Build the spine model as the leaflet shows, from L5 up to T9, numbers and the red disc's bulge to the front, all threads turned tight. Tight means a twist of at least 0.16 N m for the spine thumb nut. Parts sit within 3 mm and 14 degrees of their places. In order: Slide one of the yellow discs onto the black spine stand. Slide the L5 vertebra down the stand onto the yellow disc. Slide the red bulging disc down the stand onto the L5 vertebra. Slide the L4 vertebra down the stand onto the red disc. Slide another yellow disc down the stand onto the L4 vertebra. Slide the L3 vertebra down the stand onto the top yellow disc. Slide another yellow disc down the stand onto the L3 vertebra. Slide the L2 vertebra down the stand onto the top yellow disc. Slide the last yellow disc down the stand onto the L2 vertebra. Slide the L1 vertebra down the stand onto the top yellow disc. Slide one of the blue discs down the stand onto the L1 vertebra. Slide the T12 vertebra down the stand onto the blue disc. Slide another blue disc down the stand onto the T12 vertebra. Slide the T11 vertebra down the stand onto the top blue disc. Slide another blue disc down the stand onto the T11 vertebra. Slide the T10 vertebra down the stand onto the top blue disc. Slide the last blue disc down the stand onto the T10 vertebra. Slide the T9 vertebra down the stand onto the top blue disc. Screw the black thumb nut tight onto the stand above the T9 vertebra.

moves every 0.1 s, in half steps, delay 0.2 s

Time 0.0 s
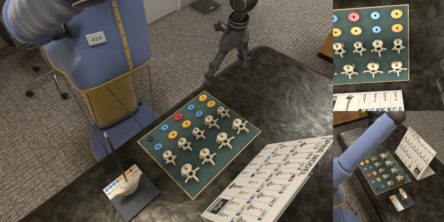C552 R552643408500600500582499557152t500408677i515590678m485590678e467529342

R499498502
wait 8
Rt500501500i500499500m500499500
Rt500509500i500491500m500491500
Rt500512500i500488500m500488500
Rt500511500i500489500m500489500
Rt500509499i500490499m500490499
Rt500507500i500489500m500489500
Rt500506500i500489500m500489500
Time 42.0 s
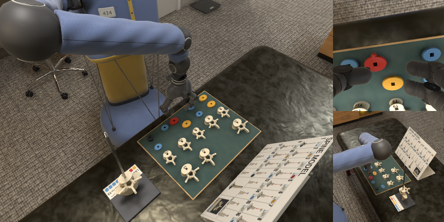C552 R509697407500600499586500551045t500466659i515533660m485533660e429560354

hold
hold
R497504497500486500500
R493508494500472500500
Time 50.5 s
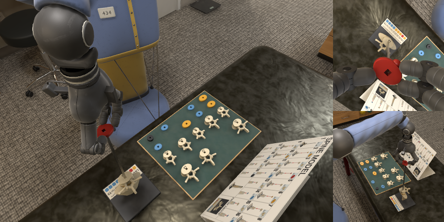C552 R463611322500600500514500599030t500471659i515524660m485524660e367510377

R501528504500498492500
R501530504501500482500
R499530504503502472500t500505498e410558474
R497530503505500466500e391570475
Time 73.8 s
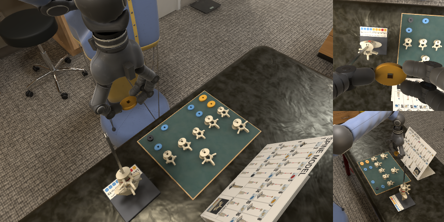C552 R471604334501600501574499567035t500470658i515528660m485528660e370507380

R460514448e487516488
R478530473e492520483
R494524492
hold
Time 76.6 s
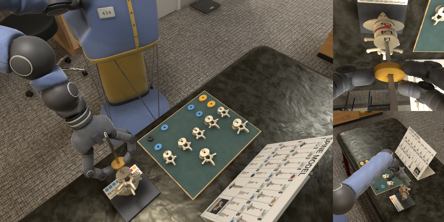C552 R462658320538589475572489568033t500470659i515528660m485525659e329547364

R499540504e491556481
R499516504e489542489
Re491522495
hold
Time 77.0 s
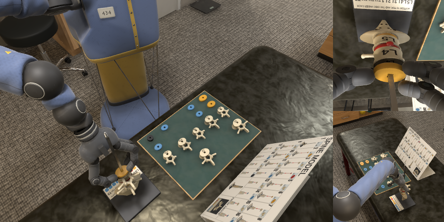C552 R462668320538589475572488568033t500470659i515527660m485525659e328556360

hold
Rt500502499i500497499m500499500
Rt500501500i500499500m500499500
Rt500499500i500501500m500502500
Rt500497500i500503500m500503500
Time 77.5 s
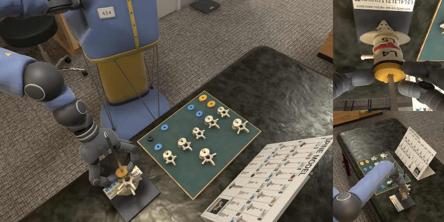C552 R462668320538589475572489568034t500470659i515528660m485525659e328557360

Rt500496500i500504500m500504500
Rt500493501i500507502m500509502
Rt500492508i500515515m500516515
Rt500488515i500513515
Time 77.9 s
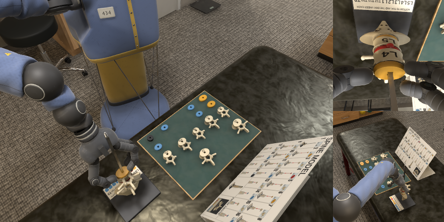C552 R462668320538589475572488568042t500466659i515532660m485529660e328557360

Rt500491513i500508511
Rm500503504
Rt500496503
Rt500499500
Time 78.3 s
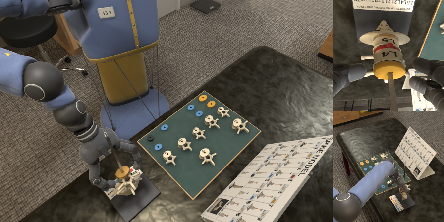C552 R462668320538589475572488568068t500454674i515545675m485544674e328557360

Rt500501498
Rt500502499
hold
hold
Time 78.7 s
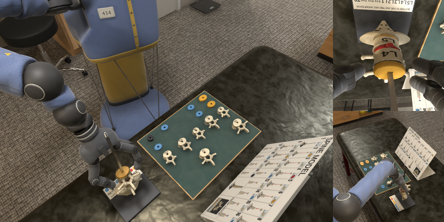C552 R462668320538589475572488568068t500454673i515544675m485544675e328557360

R492494514e483516502
R469488537e452536510
R452484562499498502500
R452482578501496502500
R484488585504494507500
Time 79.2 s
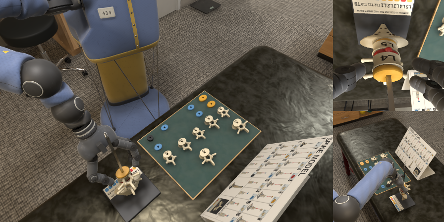C552 R458667325538589474572489568068t500454674i515544675m485544675e320561362

R534498582507490514500e557470480
R571508577509486519500e611452463
R584512574509484519500e630452462
R585510570508486517500e631462467
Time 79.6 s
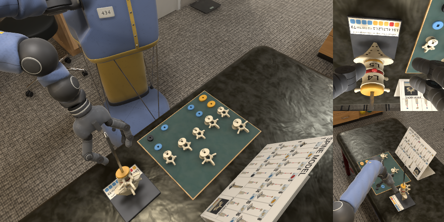C552 R458666343534592479568491573068t500454674i515544675m485544675e330555360

R586512566509488515500e632474471
R588516559507488512500e633484475
R594518552506490510500e630492479
R597520547504494507500e626500484
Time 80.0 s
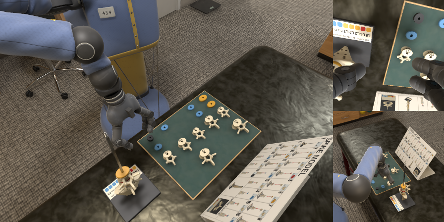C552 R476669357524596488562495579068t500454674i515544675m485544675e360547354

R598522543502494507500e623510487
R597522540503494505500e620514493
R597522540503494505500e618512498
R597522540503494505500e619514505
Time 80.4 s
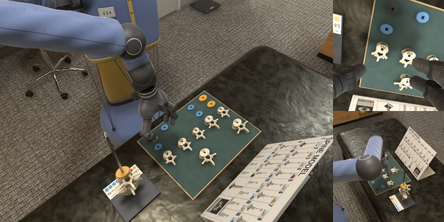C552 R497675367518598492558496582068t500454674i515544675m485544675e388547351

R599522541503494505500e619518511
R599522539503494505500
R597522540503494505500
R597522540503494505500e612524524
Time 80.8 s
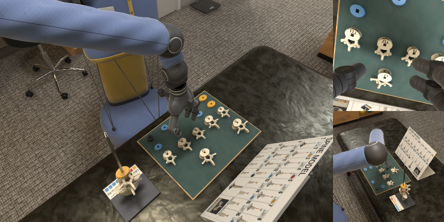C552 R519680375514599495554497584068t500454674i515544675m485544675e415550353

R597522540502494507500e614520532
R599522541500494506500e611530534
R599522541501494504500e606530538
R597522540503494505500e604530544
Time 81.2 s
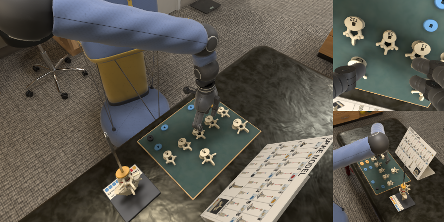C552 R540685384508600498550497586068t500454674i515544675m485544675e440555360

R597524540503494505500e603534548
R592522537501494504500e596532550
R579516531501494504500e581528546
R553510525e555522533
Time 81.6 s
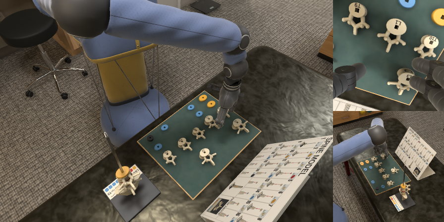C552 R561691392503600501547498588068t500454674i515544675m485544675e462561371

R524504512
hold
hold
hold
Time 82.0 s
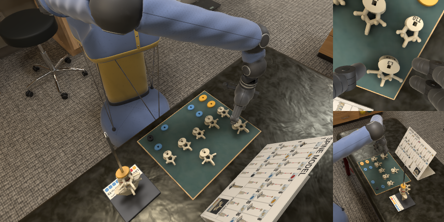C552 R570693396501600501545498589068t500454674i515544675m485544675e470563376

hold
hold
R498498499
hold
hold
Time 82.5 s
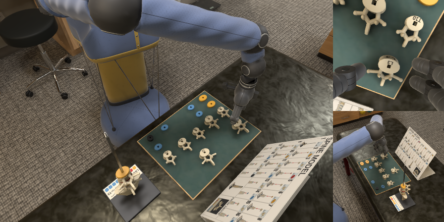C552 R570693396502600501545498589068t500454674i515544675m485544675e469563375

hold
R508524500
R515550500
R510560501
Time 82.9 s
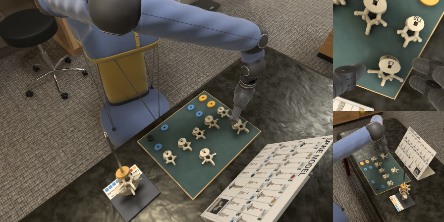C552 R570694395502600501545498589068t500454674i515544675m485544675e470565375

R504554499
R501542502
R499530504e508522500
R498514501e506510502
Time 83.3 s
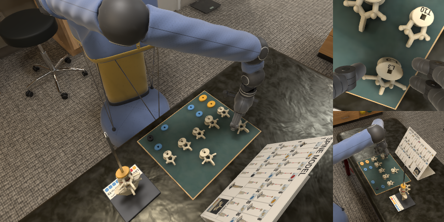C552 R572706395501600502545498589068t500454674i515544675m485544675e474574375

hold
hold
hold
Rt500515503i500490503m500490503
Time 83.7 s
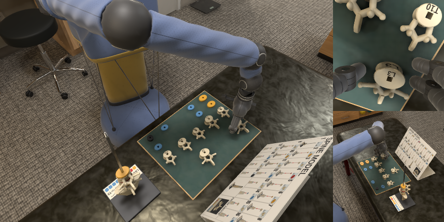C552 R572709395502600501545498589068t500454674i515544675m485544675e474574375

hold
Rm500489503
Rt500506501m500488501
Rm500491500
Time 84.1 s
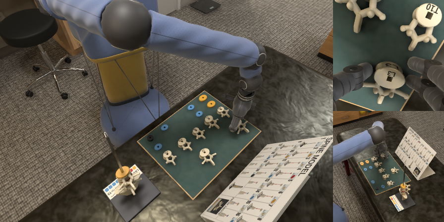C552 R572709395502600501545498589046t500468676i515536678m485536678e474574375

Rt500502500m500489499
Rt500504499m500485497
Rt500506498m500482496
Rt500509497m500481495
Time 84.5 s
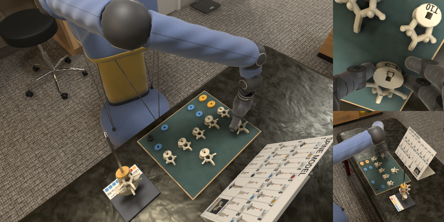C552 R572709395502600501545498589043t500467677i515534678m485530679e474574375

Rt500512497m500480494
Rt500515496m500480493
hold
Rt500503499m500498499
hold
R499494502t500502500
R499480502
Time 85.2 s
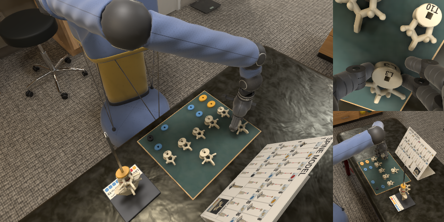C552 R572709395502600501545498589043t500467677i515534678m485530679e474574375

R500464500
R500448500
R499442502
R499462502
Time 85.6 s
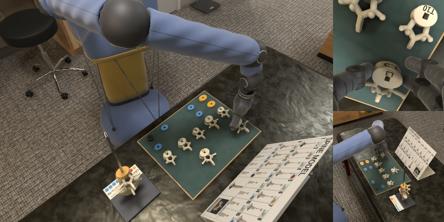C552 R572704395502600501545498589044t500466677i515534678m485530679e472570375

R500486500
hold
hold
R475470485500502500500e476476489
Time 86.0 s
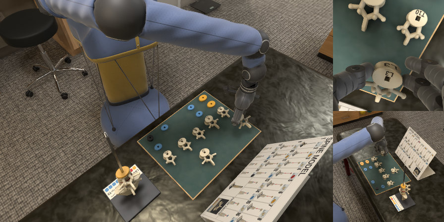C552 R572698395502600501545498589044t500466677i515534678m485530679e472568376

R448440470
R434422460500502500500
R431420457500502500500
R431420457500502500500
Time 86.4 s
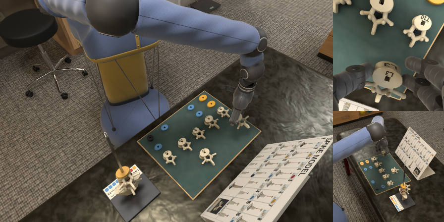C552 R565690390502600501546498589044t500466677i515534678m485530679e462559371

R431422457e423446477
R433420457499502502500e426444484
R433418457e425448488
R430420459499502502500e422452490
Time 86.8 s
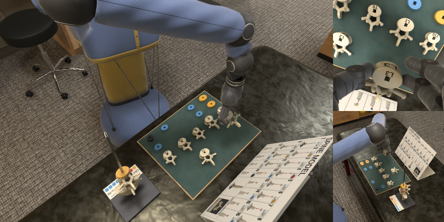C552 R550673381503600501547498588044t500466677i515534678m485530679e444547366

R430420459499504502500e423454492
R433418457e424454496
R433420457e425456501
R433420457499502502500e425458503
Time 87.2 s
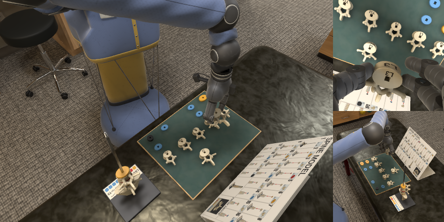C552 R535656371503600500549499587044t500466677i515534678m485530679e425536364

R433420457e426458505
R433420457499502502500e428460508
R433420457499504502500e429462512
R432420459e432464515
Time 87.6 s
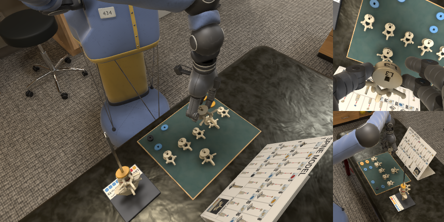C552 R520640361503600499549499587044t500466677i515534678m485530679e408526365

R432420459499502502500e436460522
R435420458e442440540
R435420458499502502500e445440543
R432418459e445456535
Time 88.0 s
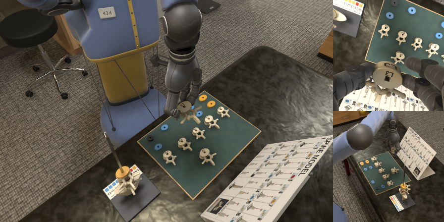C552 R505623352503600499551499586044t500466677i515534678m485530679e393516371

R431422457499504502500e445470527
R427428454e448474525
R422438450498502501500e447480521
R417454447498502501500e451474530
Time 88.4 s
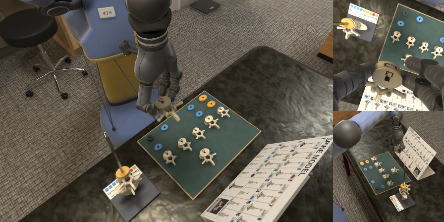C552 R490606342504600499553499585044t500466677i515534678m485530679e380507378

R413466446e455470536
R413480446e456484524
R418494449e455502505
R443516464e467514491
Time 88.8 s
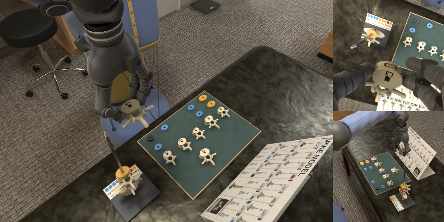C552 R471597330504600499553499585044t500466677i515534678m485530679e368502384

R470530482e481518487
R491522495
hold
R503496505
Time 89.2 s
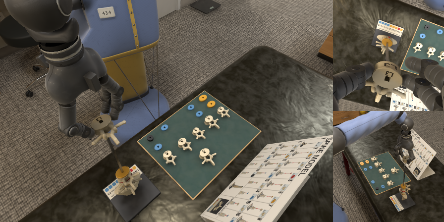C552 R460602322503600499553499585044t500466677i515534678m485530679e363505383

hold
hold
hold
hold
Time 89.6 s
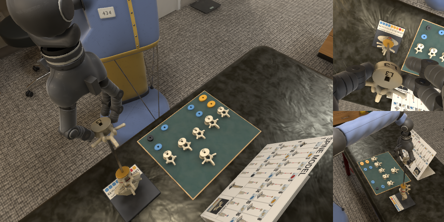C552 R460602323503600498553500585044t500466677i515534678m485530679e363505383

hold
hold
R503504505
R505514505501500498500
R503520503
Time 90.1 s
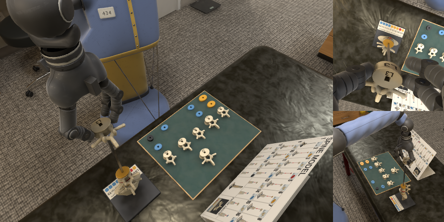C552 R460602323503600498553500585044t500466677i515534678m485530679e363505383

R501520502
R501522504
R501528504
R501538504497500497500
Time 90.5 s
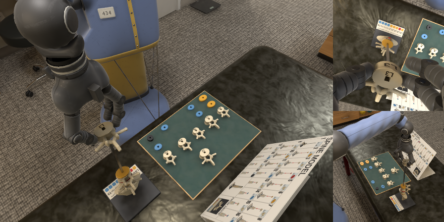C552 R461608323504600499553499584044t500466677i515534678m485530679e362508380

R501546504493498494500e472526482
R498550506485498486500e438542477
R498552508477500479500e401572467
R496554507472500474500e390584471
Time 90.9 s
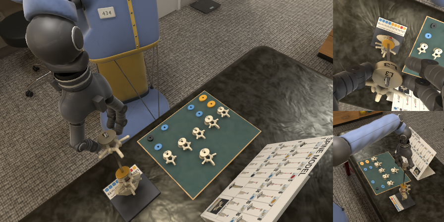C552 R461618323508599493553501585044t500466677i515534678m485530679e355513377

R496558507472500474500e402574480
R500566508478500480500e430564481
R502580507485500486500e459560477
R503592505e481556470
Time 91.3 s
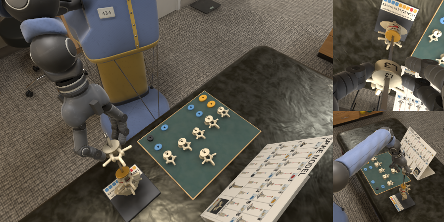C552 R460631323525594475554509584043t500466677i515534678m485530679e337528372

R501598504m500498499e496552468
R501596504e502552468
R501588504
R499564504m500499500e493556471
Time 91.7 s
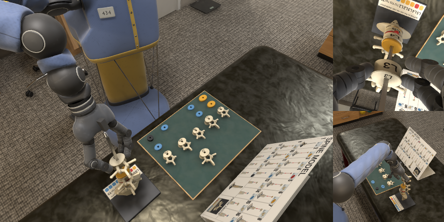C552 R460652323527592472554509583044t500466678i515534678m485529678e336538366

R501540504e488558474
R501516504e490540485
hold
R501498502
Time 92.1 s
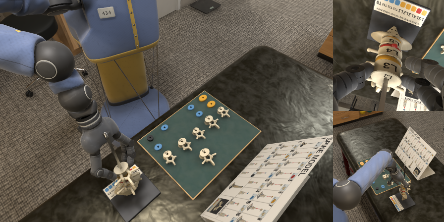C552 R460662323527592472554509583044t500466678i515534678m485529678e335547361

R501498502
Rt500493500i500506500m500505500
hold
Rt500493500m500505500
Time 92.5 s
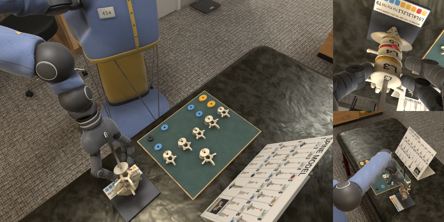C552 R460662323528592472554509583045t500465678i515535678m485530678e335548361

Rt500493499m500505500
Rt500497499m500505500
Rt500499499m500505500
Rt500502500m500504500
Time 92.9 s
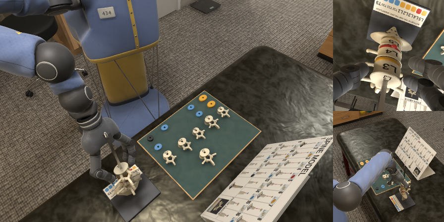C552 R460662323528592472554509584060t500456677i515540678m485536678e335548361

hold
hold
hold
R476490529t500501491i500498488m500498487e458534501
R456482557t500505485i500495482m500495481e435538512
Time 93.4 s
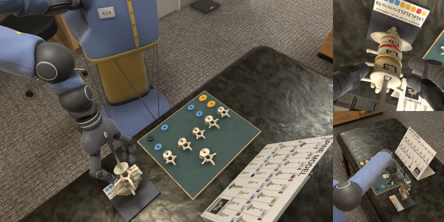C552 R460662323528592472554509584060t500458677i515540678m485540678e335548361

R467488578502504501500t500506483i500494484m500495484e461512513
R499498591505506503500t500505493i500504501m500504501e513488499
R538512591507508506500t500500502i500502503m500502504e563478482
R566524588509510506500t500497503i500499498m500498498e599476470
